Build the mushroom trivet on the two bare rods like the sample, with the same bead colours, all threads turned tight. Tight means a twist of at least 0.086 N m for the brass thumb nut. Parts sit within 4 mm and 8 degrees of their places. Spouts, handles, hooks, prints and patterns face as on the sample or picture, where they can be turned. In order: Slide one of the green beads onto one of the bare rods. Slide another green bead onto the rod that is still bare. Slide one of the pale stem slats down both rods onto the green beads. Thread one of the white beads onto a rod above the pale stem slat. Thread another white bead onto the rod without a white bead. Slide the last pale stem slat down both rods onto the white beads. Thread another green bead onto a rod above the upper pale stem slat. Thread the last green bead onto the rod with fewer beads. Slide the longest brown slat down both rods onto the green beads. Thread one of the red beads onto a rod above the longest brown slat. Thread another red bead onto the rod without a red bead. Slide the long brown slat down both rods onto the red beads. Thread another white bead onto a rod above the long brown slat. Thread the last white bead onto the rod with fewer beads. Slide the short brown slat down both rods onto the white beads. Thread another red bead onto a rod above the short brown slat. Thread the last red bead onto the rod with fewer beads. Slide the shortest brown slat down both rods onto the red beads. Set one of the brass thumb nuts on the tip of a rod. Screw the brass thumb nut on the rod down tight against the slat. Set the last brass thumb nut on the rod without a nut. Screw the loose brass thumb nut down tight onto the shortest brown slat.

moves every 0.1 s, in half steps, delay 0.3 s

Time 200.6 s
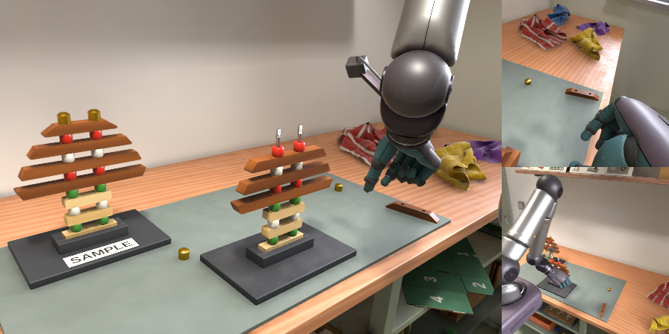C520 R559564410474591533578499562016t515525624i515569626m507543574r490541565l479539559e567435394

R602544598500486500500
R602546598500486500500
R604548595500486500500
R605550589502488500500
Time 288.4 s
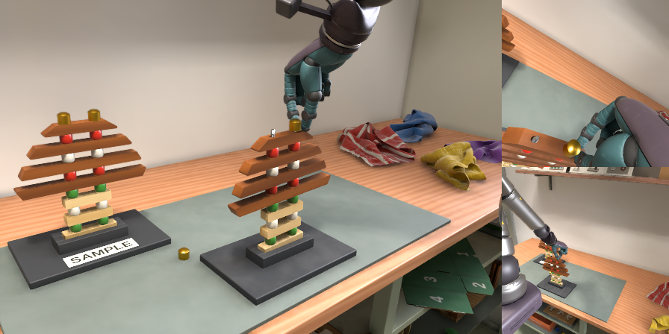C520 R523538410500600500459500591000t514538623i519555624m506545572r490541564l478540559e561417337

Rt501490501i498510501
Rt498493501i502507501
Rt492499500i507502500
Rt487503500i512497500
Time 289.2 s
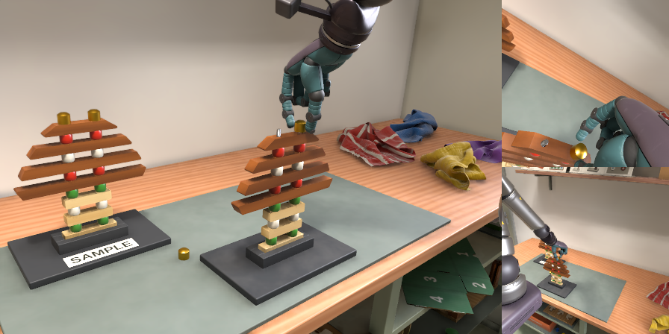C520 R523539410500600500459500591009t507530624i525564625m506545572r490541564l478540559e561417337

Rt507509499i495491498
Rt507505500i496495499
Rt507504499i496495498
Rt508504499i496496498
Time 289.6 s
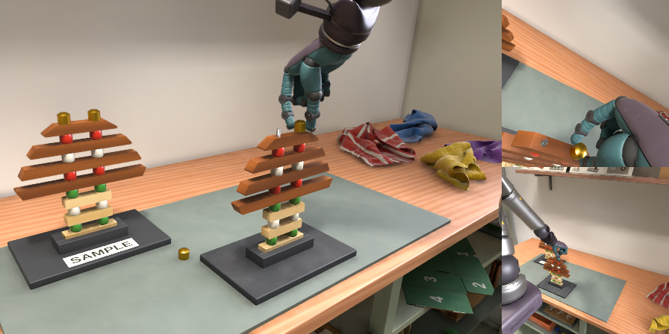C520 R523539410500600500459500591000t504538624i527556625m506545572r490541564l478540559e561417337

Rt508504498i495496497
Rt509504498i495496497
Rt509504498i495495498
Rt509505498i496495498
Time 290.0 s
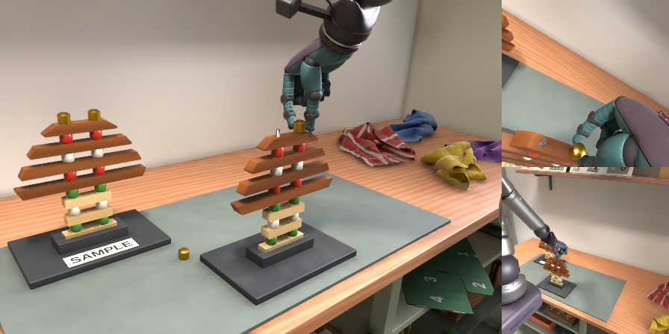C520 R523538410500600500459500591000t507537624i524557625m506545572r490541564l478540559e561417337

Ri497498500
Rt504502499
Rt501491502i497509502
Rt501488502i498512502
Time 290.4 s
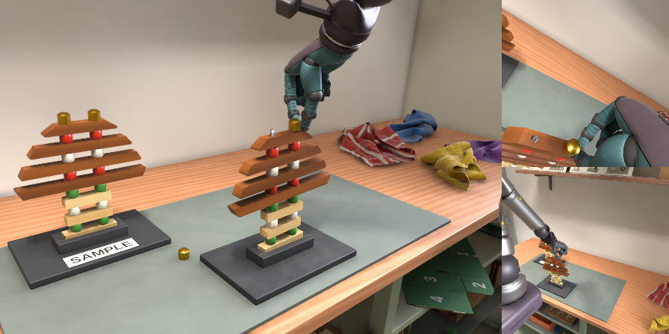C520 R523538410500600500459500591000t515539622i518553623m506545572r490541564l478540559e561417337

Rt500489502i499512502
Rt495495500i505506500
Rt489501500i510500500
Rt486506500i513495500
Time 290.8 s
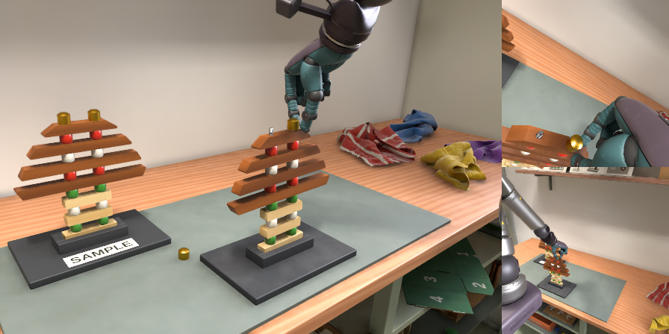C520 R523538410500600500459500591007t516531624i515562625m506545572r490541564l478540559e561417337

R504500501t489507500i509493500
Rt497508499i503492499
Rt504509499i497491498
Rt508509499i495491498
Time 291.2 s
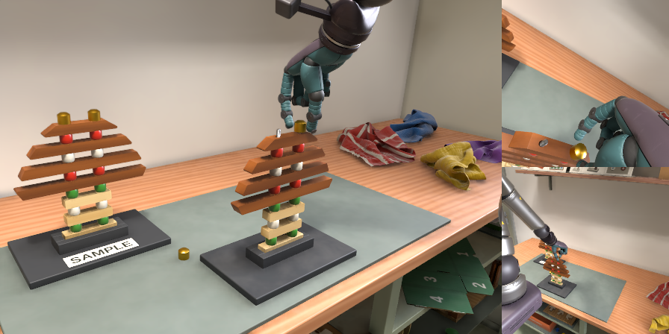C520 R523539410500600500459500591007t504531624i527562625m506545572r490541564l478540559e561417337

Rt508505500i496494499
Rt507504500i496495499
Rt507504499i496496498
R502500498t508504499i496496498
